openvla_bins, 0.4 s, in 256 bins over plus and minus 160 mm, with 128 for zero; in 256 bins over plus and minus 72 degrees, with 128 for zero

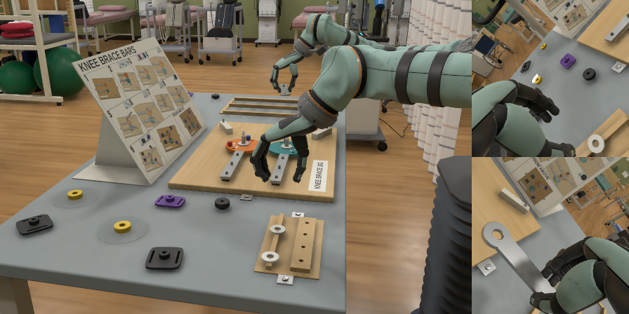R 147 -207 1389, 2 92 38, -100 0 4, 18, tips 13 24 104, 18 54 105, 3 54 106. L 75 29 763, 1 93 37, 97 8 -21, 38, tips 13 -14 105, 21 -64 105, 6 -65 106. Base. Camera 432, -1 -93 -37

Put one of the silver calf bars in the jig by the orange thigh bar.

82 151 71 130 115 123 10 128 128 128 128 128 128 128 128 128 128 128 128 128 128 128 121 128 128 128 128 128 128 128 128 128 128 128 128
